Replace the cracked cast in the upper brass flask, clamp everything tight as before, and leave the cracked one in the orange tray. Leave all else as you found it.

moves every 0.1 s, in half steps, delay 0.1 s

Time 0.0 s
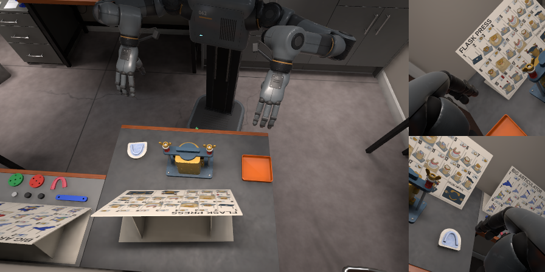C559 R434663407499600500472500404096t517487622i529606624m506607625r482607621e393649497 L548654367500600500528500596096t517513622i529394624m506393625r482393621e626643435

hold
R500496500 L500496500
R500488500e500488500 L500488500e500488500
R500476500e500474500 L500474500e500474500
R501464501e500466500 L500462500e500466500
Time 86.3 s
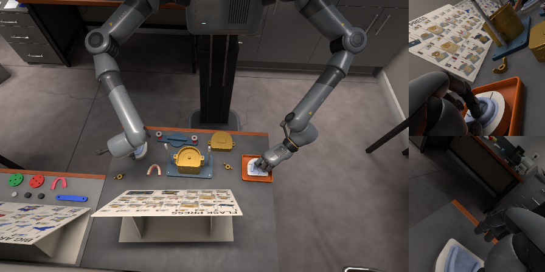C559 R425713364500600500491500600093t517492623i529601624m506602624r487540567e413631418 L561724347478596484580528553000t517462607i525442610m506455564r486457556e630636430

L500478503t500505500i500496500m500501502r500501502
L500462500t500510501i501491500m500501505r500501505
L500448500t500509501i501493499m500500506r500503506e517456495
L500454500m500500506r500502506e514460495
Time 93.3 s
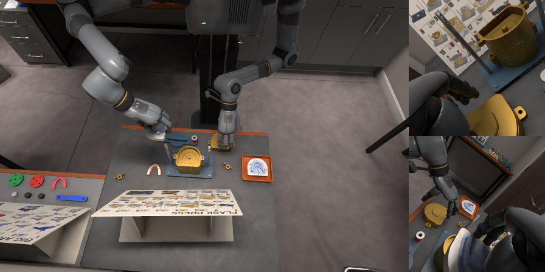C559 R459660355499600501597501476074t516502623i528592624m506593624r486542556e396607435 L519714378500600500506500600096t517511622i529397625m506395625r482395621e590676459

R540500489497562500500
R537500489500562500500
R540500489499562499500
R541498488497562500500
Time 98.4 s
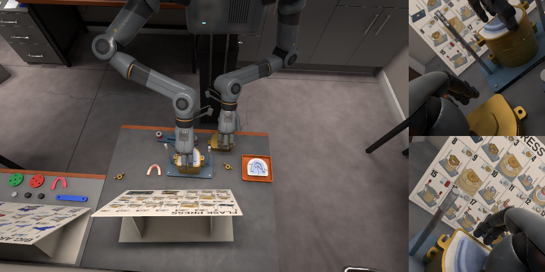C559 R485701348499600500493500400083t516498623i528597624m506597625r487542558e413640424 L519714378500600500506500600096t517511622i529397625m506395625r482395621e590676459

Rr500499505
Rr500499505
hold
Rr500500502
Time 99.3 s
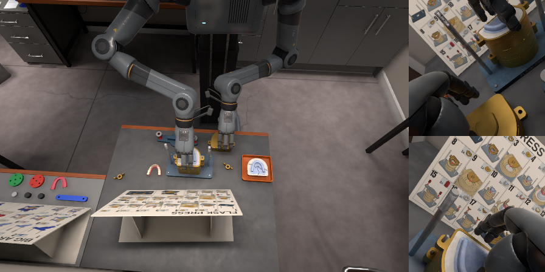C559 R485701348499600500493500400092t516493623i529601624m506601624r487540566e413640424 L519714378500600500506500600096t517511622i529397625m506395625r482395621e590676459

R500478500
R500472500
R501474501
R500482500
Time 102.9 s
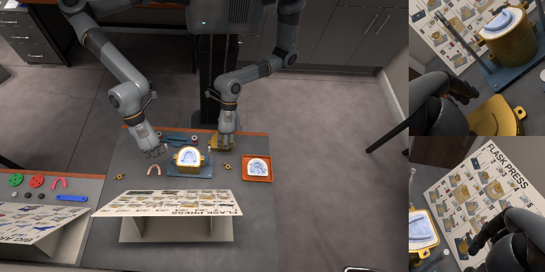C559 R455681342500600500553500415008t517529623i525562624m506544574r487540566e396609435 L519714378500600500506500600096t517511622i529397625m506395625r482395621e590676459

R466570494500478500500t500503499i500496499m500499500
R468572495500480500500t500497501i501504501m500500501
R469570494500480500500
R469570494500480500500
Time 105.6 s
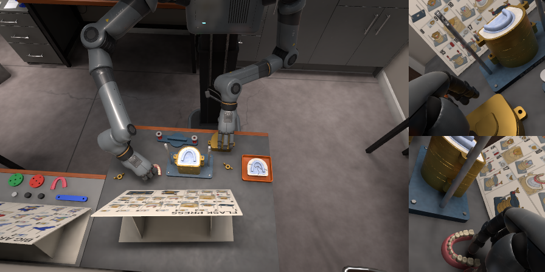C559 R440724339500600500581500441010t517528624i525564625m506544575r487540566e407631425 L519714378500600500506500600096t517511622i529397625m506395625r482395621e590676459

Rt500505500i500495500
Rt500505500i500495500
Ri500495500
Rt500505500i500495500
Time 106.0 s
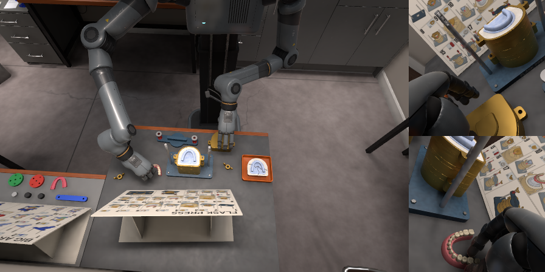C559 R440724339500600500581500441000t517535624i525559625m506544575r487540566e407631425 L519714378500600500506500600096t517511622i529397625m506395625r482395621e590676459

Rt500502499i500498499
Rt501506498i500494498m500500498r500500498
Rt501508497i499493497m500500497r500500497
hold
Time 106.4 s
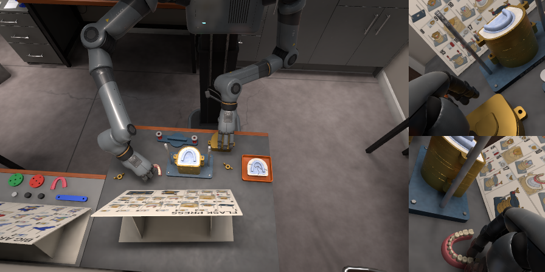C559 R440724339500600500581500441000t517536624i524557625m506544575r487541566e407631425 L519714378500600500506500600096t517511622i529397625m506395625r482395621e590676459

Rt501508498i499492497m500500497r500500497
Rm500500497r500500497
Rm500500497
Rm500500497r500500497
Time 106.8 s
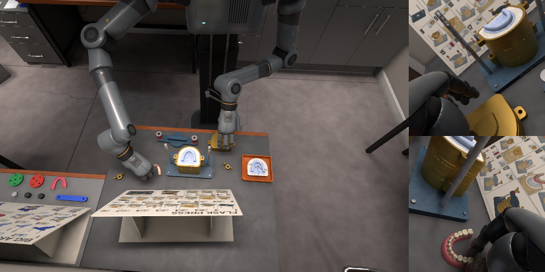C559 R440724339500600500581500441000t516537623i524557625m506544571r487541562e407631425 L519714378500600500506500600096t517511622i529397625m506395625r482395621e590676459

R500498500
R500490500m500500497r500501497
R500478500
R500460500m500500497r500501498
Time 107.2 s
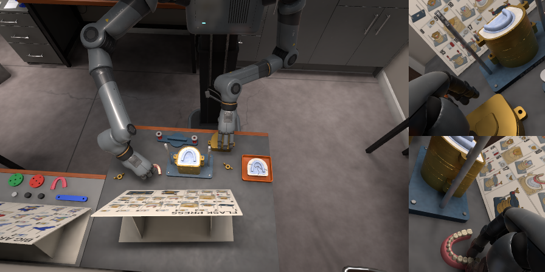C559 R440723339500600500581500441000t516537624i524557625m506544567r487541559e407631426 L519714378500600500506500600096t517511622i529397625m506395625r482395621e590676459

R500440500
R500420500
R500404500t502508497m500501498r500501499
R499396499e477440514
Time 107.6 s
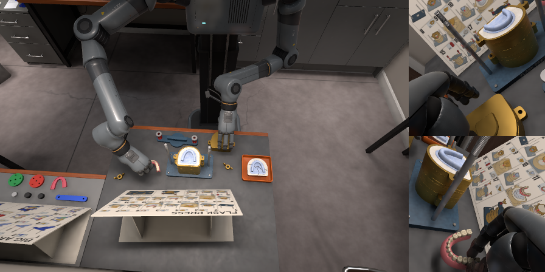C559 R441708339500600500581500441000t516537624i524557625m506544565r487542557e401621429 L519714378500600500506500600096t517511622i529397625m506395625r482395621e590676459

R499396499500500500500e480438514
R500398500
R504398501
R518400504t503507498
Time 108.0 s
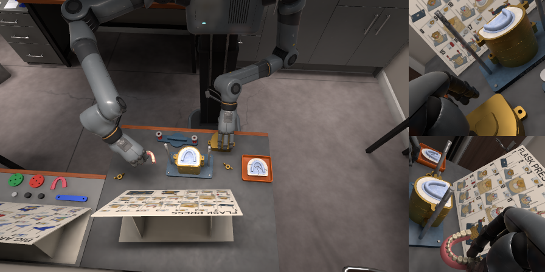C559 R440688338500600500581500441000t516537623i524557625m506545563r486543556e398611431 L519714378500600500506500600096t517511622i529397625m506395625r482395621e590676459

R540410506
R566438511500502500500
R589464514500504500500
R599484515
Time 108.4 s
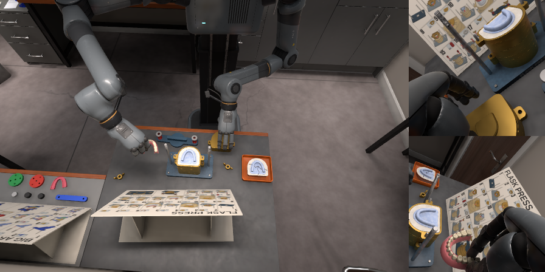C559 R449670340500600500580500441000t517537623i524557625m506545563r486543556e397604433 L519714378500600500506500600096t517511622i529397625m506395625r482395621e590676459

R602496515501502499500e512506475
R596512515
R582526512500502500500
R555554511
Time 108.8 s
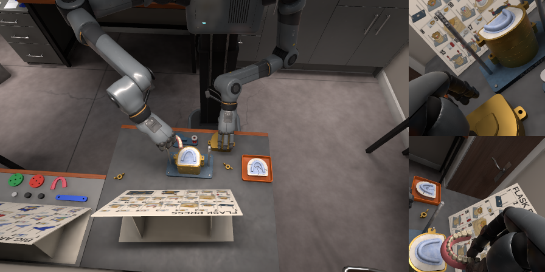C559 R470668343500600500579500439000t517537623i524557625m506545563r486543556e399606428 L519714378500600500506500600096t517511622i529397625m506395625r482395621e590676459

R528576506
R511586503
R501582501
R500562500
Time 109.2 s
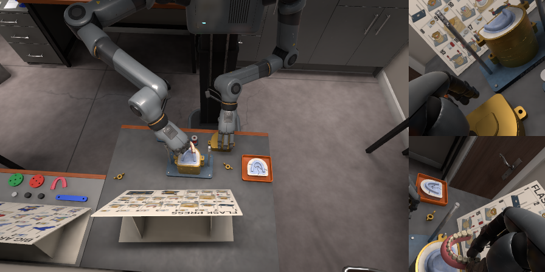C559 R478683345500600501579501439000t517537623i524557625m506545563r486543556e403615424 L519714378500600500506500600096t517511622i529397625m506395625r482395621e590676459

R501542501
R501520501
hold
hold
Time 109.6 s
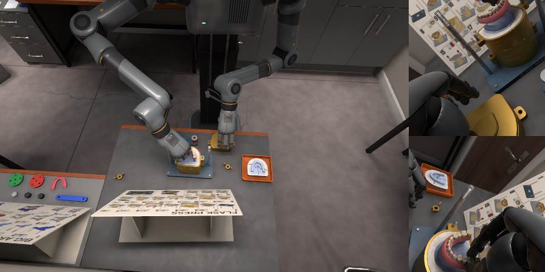C559 R478693345500600501579501439000t517537623i524557625m506545563r486543556e404620424 L519714378500600500506500600096t517511622i529397625m506395625r482395621e590676459

hold
R497506500500502497500
R497512500501504493500
R497514500503504492500
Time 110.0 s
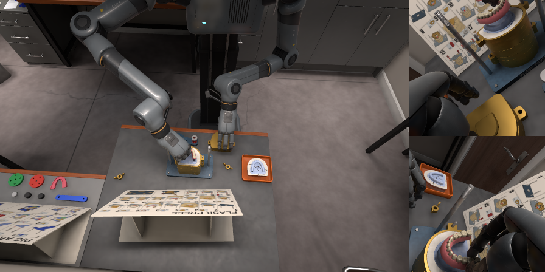C559 R478694345501600501578499438000t517537623i524557625m506545563r486543556e404620424 L519714378500600500506500600096t517511622i529397625m506395625r482395621e590676459

R499514499501504493500
R500514500501502496500
R500512500
R500510500
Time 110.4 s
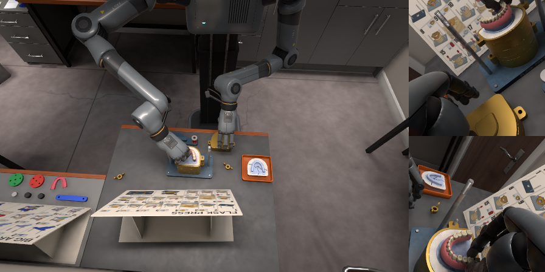C559 R478697345506600502577497436000t517537623i524557625m506545563r486543556e404622424 L519714378500600500506500600096t517511622i529397625m506395625r482395621e590676459

R501510501
hold
hold
R500502500
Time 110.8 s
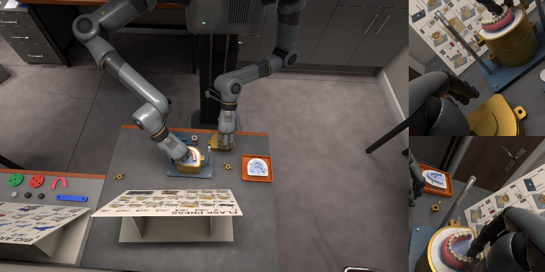C559 R478698345506600502577497436000t517537623i524556625m506545563r486543556e404623424 L519714378500600500506500600096t517511622i529397625m506395625r482395621e590676459

hold
Rt502506499i500494498
Rt501502499i500498499
R500500500t500499500i500501500
Rt500499500i500501500
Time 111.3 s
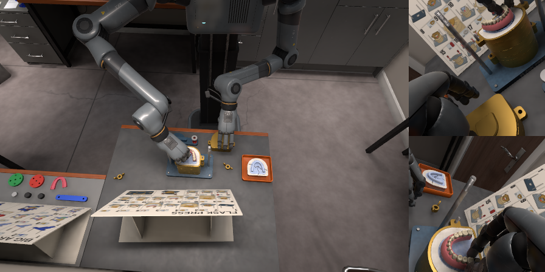C559 R478699345506600502577497436000t517536623i524557625m506545563r486543556e404623424 L519714378500600500506500600096t517511622i529397625m506395625r482395621e590676459

Rt500498500i500502500
Rt500498500i500502500
Rt500494500i500506500m500499502r500499502
Rt500493500i500506500m500499506r500499505
Rm500500507r500497506
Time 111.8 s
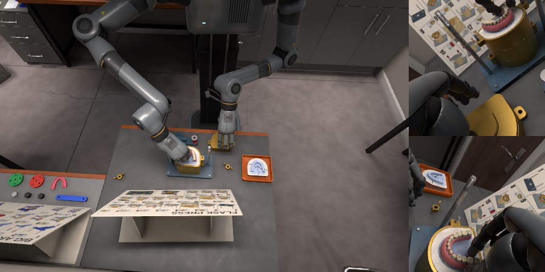C559 R478699345506600502577497436003t517533623i525560625m506545563r486542557e404623424 L519714378500600500506500600096t517511622i529397625m506395625r482395621e590676459

Rm500500506r500498506
Ri500501500m500500506r500499505
Rr500500504
R500498500m500500503
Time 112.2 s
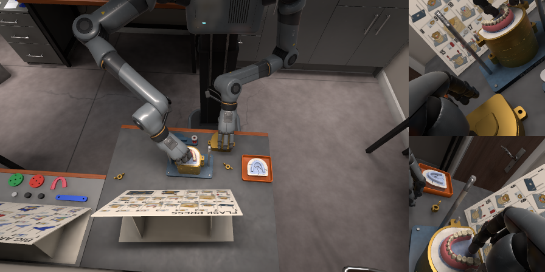C559 R478699345506600502577497436010t517528623i525565625m506544571r487540564e404623424 L519714378500600500506500600096t517511622i529397625m506395625r482395621e590676459

Rm500500502
R500498500
R500498500
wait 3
R500492500
R500482500
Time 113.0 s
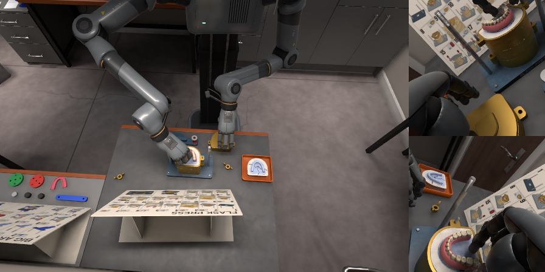C559 R478698345506600502577497436011t517528623i525565625m506544575r487540566e404622424 L519714378500600500506500600096t517511622i529397625m506395625r482395621e590676459

R500468500
R499460501e491476503
R501470513e490478507
R501486521e490482510
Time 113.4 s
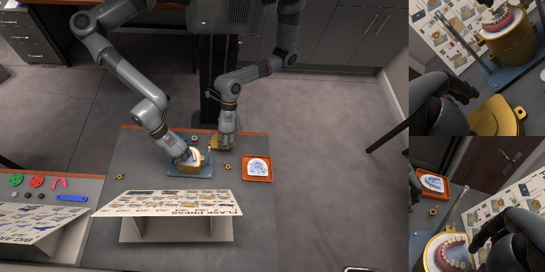C559 R478692345506600502577497436011t517528623i525565625m506544575r487540566e403619425 L519714378500600500506500600096t517511622i529397625m506395625r482395621e590676459

R501502524e493494510
R501508518
R503508511
R501502504
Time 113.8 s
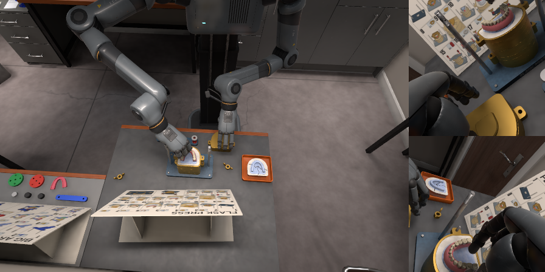C559 R478691349506600502577497436011t517528623i525565625m506544575r487540566e401617427 L519714378500600500506500600096t517511622i529397625m506395625r482395621e590676459

hold
R500500500
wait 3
R500500497
hold
